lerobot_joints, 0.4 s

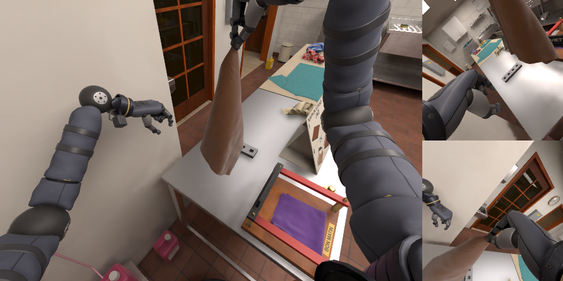R joints 80 33 -21 114 58 -109 30, 520 -183 584, 35 12 -93, 88 30 37, 0, tips 15 41 125, 17 51 126, 6 45 62, -10 43 56, -22 42 51. L joints 55 14 -30 78 69 -78 -34, 629 21 293, 9 -25 -96, -35 90 -26, 20, tips 15 -22 124, 15 -72 126, 6 -43 74, -10 -40 66, -21 -39 59. Torso joints 801. Base. Head -15 45. Camera 129 -21 695, 68 -18 -71, -26 -97 0
{"right_j1.pos": 80.3, "right_j2.pos": 32.9, "right_j3.pos": -21.1, "right_j4.pos": 113.7, "right_j5.pos": 57.7, "right_j6.pos": -108.8, "right_j7.pos": 29.7, "right_grip.pos": 0, "right_thumb_x.pos": 14.8, "right_thumb_y.pos": 41.1, "right_thumb_z.pos": 125.3, "right_index_x.pos": 16.6, "right_index_y.pos": 51.5, "right_index_z.pos": 125.6, "right_middle_x.pos": 6.3, "right_middle_y.pos": 44.9, "right_middle_z.pos": 62.4, "right_ring_x.pos": -10.4, "right_ring_y.pos": 43.4, "right_ring_z.pos": 55.7, "right_little_x.pos": -22.0, "right_little_y.pos": 42.0, "right_little_z.pos": 50.8, "left_j1.pos": 54.6, "left_j2.pos": 13.7, "left_j3.pos": -29.7, "left_j4.pos": 78.2, "left_j5.pos": 68.5, "left_j6.pos": -77.8, "left_j7.pos": -33.7, "left_grip.pos": 21, "left_thumb_x.pos": 14.7, "left_thumb_y.pos": -22.1, "left_thumb_z.pos": 124.2, "left_index_x.pos": 15.3, "left_index_y.pos": -71.6, "left_index_z.pos": 125.5, "left_middle_x.pos": 6.5, "left_middle_y.pos": -43.5, "left_middle_z.pos": 74.1, "left_ring_x.pos": -9.9, "left_ring_y.pos": -40.0, "left_ring_z.pos": 65.9, "left_little_x.pos": -21.3, "left_little_y.pos": -38.7, "left_little_z.pos": 59.2, "t1.pos": 801.4, "forward.pos": 0.0, "left.pos": 0.0, "turn_left.pos": 0.0, "pan.pos": -15.0, "tilt.pos": 44.9}

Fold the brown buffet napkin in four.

{"right_j1.pos": 80.8, "right_j2.pos": 30.9, "right_j3.pos": -22.3, "right_j4.pos": 112.8, "right_j5.pos": 57.4, "right_j6.pos": -107.9, "right_j7.pos": 29.6, "right_grip.pos": 0, "right_thumb_x.pos": 15.6, "right_thumb_y.pos": 55.3, "right_thumb_z.pos": 120.5, "right_index_x.pos": 18.6, "right_index_y.pos": 38.2, "right_index_z.pos": 120.8, "right_middle_x.pos": 6.3, "right_middle_y.pos": 45.0, "right_middle_z.pos": 62.8, "right_ring_x.pos": -10.6, "right_ring_y.pos": 43.7, "right_ring_z.pos": 55.4, "right_little_x.pos": -21.3, "right_little_y.pos": 41.2, "right_little_z.pos": 51.1, "left_j1.pos": 53.1, "left_j2.pos": 16.2, "left_j3.pos": -28.6, "left_j4.pos": 81.1, "left_j5.pos": 68.6, "left_j6.pos": -78.1, "left_j7.pos": -32.4, "left_grip.pos": 21, "left_thumb_x.pos": 14.9, "left_thumb_y.pos": -21.6, "left_thumb_z.pos": 124.2, "left_index_x.pos": 15.2, "left_index_y.pos": -71.6, "left_index_z.pos": 125.5, "left_middle_x.pos": 6.5, "left_middle_y.pos": -43.5, "left_middle_z.pos": 74.0, "left_ring_x.pos": -9.9, "left_ring_y.pos": -40.1, "left_ring_z.pos": 66.2, "left_little_x.pos": -21.1, "left_little_y.pos": -38.8, "left_little_z.pos": 59.2, "t1.pos": 801.4, "forward.pos": 1.8, "left.pos": 0.0, "turn_left.pos": -2.1, "pan.pos": -14.9, "tilt.pos": 44.9}
